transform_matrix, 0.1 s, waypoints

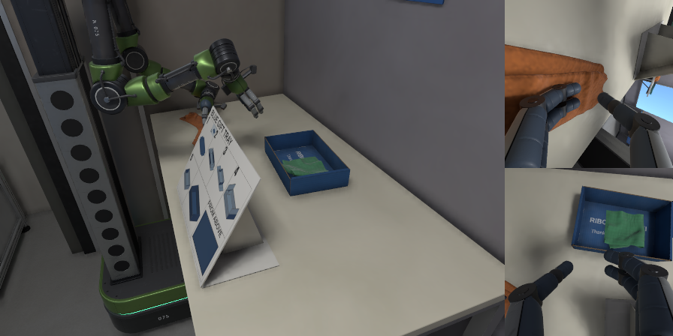R 462 -224 201, 50 0 -87, 16 -98 9, 42, tips 0 -30 145, 12 29 147, -12 29 146. L 331 24 36, -23 -72 -66, -21 -62 75, 22, tips 0 20 146, 12 -19 146, -12 -19 147. Base. Camera 156 -1223 625, 24 81 -53, 95 -30 -4
right matrix: 0.854 0.156 0.497 0.462 0.178 -0.984 0.003 -0.224 0.489 0.086 -0.868 0.201; gripper: 0.042; thumb: 0.000 -0.030 0.145; index: 0.012 0.029 0.147; middle: -0.012 0.029 0.146
left matrix: 0.950 -0.207 -0.233 0.331 -0.311 -0.625 -0.716 0.024 0.003 0.753 -0.658 0.036; gripper: 0.022; thumb: 0.000 0.020 0.146; index: 0.012 -0.019 0.146; middle: -0.012 -0.019 0.147
base: 0.000 0.000 0.000

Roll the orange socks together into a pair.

right matrix: 0.857 0.162 0.489 0.462 0.181 -0.983 0.007 -0.225 0.482 0.083 -0.872 0.201; gripper: 0.043; thumb: 0.000 -0.031 0.146; middle: -0.012 0.030 0.147
left matrix: 0.948 -0.220 -0.232 0.330 -0.320 -0.642 -0.697 0.022 0.004 0.735 -0.678 0.038; gripper: 0.025; thumb: 0.000 0.021 0.145; index: 0.012 -0.020 0.147; middle: -0.012 -0.021 0.147
base: 0.001 -0.001 0.000
